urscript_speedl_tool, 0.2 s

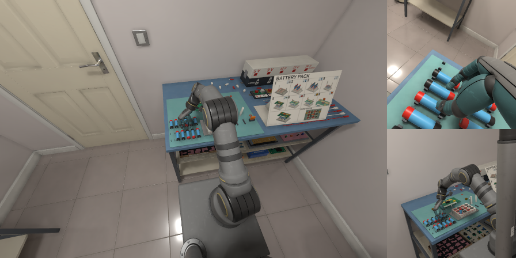R -40 579 454, 18 93 -32, -98 14 -16, 12, tips 12 22 104, 13 57 105, 6 36 61. Base. Camera 652, 0 80 61, 100 0 0

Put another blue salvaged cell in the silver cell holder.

speedl(in_tool([-0.025, 0.153, 0.032, 0.14, 0.99, 0.00]), a=5)
rq_move(218)
set_thumb([0.000, 0.000, 0.000])
set_index([0.000, 0.000, 0.000])
set_middle([0.000, 0.000, 0.000])
set_base([0.000, 0.000, 0.00])
